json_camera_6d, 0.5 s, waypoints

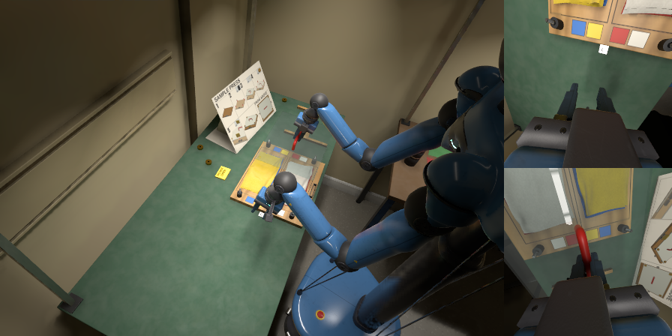R 216 -146 1418, -27 56 78, -87 -48 4, 14. L 30 166 1137, -34 53 78, 85 52 2, 38. Base. Camera 1069, 9 -65 -75
{"right": {"position": [0.216, -0.146, 1.418], "rotation": [-0.400, 0.671, -0.625, -0.874, -0.483, 0.041], "gripper": 0.014}, "left": {"position": [0.030, 0.166, 1.137], "rotation": [0.395, -0.671, 0.627, 0.853, 0.521, 0.021], "gripper": 0.038}, "base": [0.000, 0.000, 0.000]}

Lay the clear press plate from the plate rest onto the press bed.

{"right": {"position": [0.144, -0.042, 1.327], "rotation": [-0.396, 0.672, -0.626, -0.875, -0.482, 0.036], "gripper": 0.000}, "left": {"position": [0.030, 0.166, 1.136], "rotation": [0.395, -0.672, 0.627, 0.853, 0.522, 0.021], "gripper": 0.038}, "base": [0.000, 0.000, 0.000]}
